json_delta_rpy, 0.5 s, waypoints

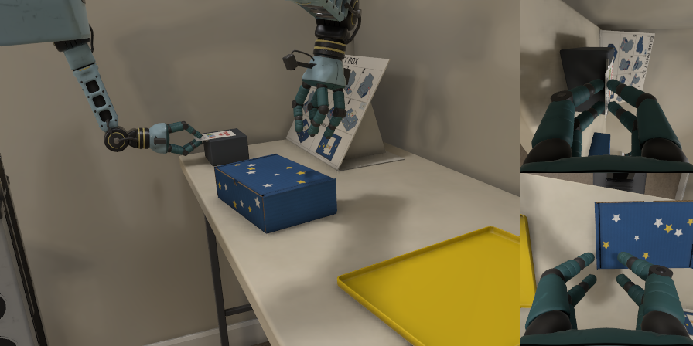R 500 -81 178, -29 -2 -96, -5 100 0, 30, tips 18 -23 131, 19 23 131, -19 23 131, -19 -23 131. L 405 451 76, 98 -13 -14, 14 -2 99, 3, tips 18 8 131, 19 -11 131, -19 -9 131, -19 10 131. Base. Camera 52 -902 389, 35 89 -30, 91 -39 -9

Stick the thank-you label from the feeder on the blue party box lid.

{"right": {"position": {"x": 0.0, "y": 0.2, "z": 0.0}, "thumb": {"thumb_x": 0.0, "thumb_y": 0.6, "thumb_z": 0.2}, "index": {"index_x": 0.0, "index_y": 0.4, "index_z": 0.1}, "middle": {"middle_x": 0.0, "middle_y": 0.6, "middle_z": 0.0}, "ring": {"ring_x": 0.0, "ring_y": 0.0, "ring_z": 0.1}}, "left": {"position": {"x": -0.2, "y": -0.2, "z": 10.8}, "rotation": {"roll": 0.2, "pitch": 1.1, "yaw": 0.0}, "grip": 0.00, "thumb": {"thumb_x": 0.0, "thumb_y": -7.3, "thumb_z": -2.0}, "index": {"index_x": 0.0, "index_y": 7.7, "index_z": -1.8}, "middle": {"middle_x": 0.0, "middle_y": 9.2, "middle_z": -2.8}, "ring": {"ring_x": 0.0, "ring_y": -8.9, "ring_z": -2.4}}}
